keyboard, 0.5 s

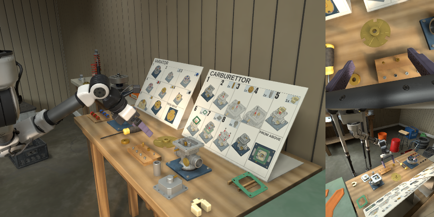R -90 369 892, 52 79 33, 53 1 -85, 110. Base. Camera 462, -1 32 95, 100 3 0

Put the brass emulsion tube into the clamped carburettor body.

> d1 f18 x61
